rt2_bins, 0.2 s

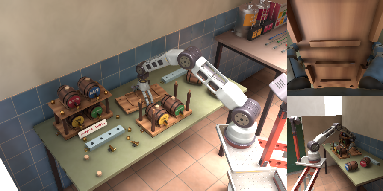R 823 -455 23, 0 0 -100, 48 -88 0, 126, tips 18 -89 136, 18 91 136, -18 91 136, -18 -91 136. Base. Camera 925 1134 1329, -5 -78 -63, -100 6 0

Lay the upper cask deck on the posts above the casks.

0 127 130 140 128 128 128 0 128 128 128 128 128 128 128 128 128 128 128 128 128 128 128
